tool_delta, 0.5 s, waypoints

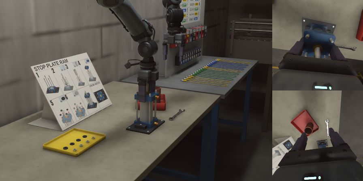R 187 309 1748, 0 100 0, 89 0 -45, 76. L 51 429 1470, 0 100 0, 45 0 89, 82. Base. Camera 564, 0 26 96, 100 -1 0

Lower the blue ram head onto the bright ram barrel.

R500500500500500500500 L500500502500500499512 B500500500
